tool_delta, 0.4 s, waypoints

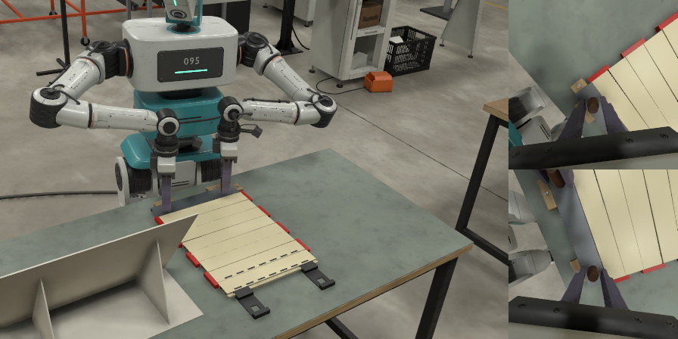R -177 974 1438, 0 100 -1, 12 -1 -99, 35. L -11 975 1553, 0 100 0, 11 0 -99, 35. Base. Camera 1006, 4 50 86, 100 -8 0

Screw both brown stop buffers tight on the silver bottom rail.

R500500500500500500473 L500500500500500500471 B500500500
